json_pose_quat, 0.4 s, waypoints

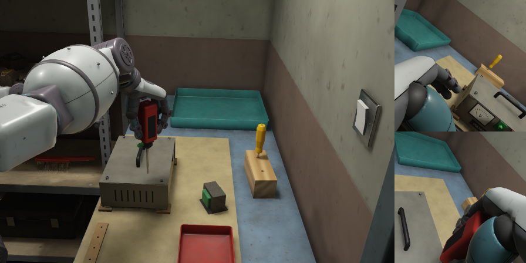R 491 -347 1074, 1 2 -100, 98 21 1, 36, tips 22 28 153, 34 84 154, 9 84 154. L 416 44 936, 7 -92 -39, -100 -7 0, 105, tips 21 5 153, 30 -121 155, 6 -121 154. Base. Camera 76 -1203 1549, 50 74 -45, 84 -55 3
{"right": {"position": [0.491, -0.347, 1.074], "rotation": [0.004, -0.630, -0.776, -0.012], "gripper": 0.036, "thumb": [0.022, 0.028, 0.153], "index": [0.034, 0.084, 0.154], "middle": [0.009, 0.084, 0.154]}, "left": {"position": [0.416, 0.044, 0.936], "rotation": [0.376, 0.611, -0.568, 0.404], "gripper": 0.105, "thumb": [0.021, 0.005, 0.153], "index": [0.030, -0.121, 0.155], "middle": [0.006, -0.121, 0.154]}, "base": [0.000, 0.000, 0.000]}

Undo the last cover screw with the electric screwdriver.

{"right": {"position": [0.522, -0.367, 1.066], "rotation": [0.001, -0.721, -0.693, -0.014], "gripper": 0.020, "thumb": [0.025, 0.064, 0.142], "index": [0.032, 0.067, 0.149], "middle": [0.008, 0.068, 0.148]}}
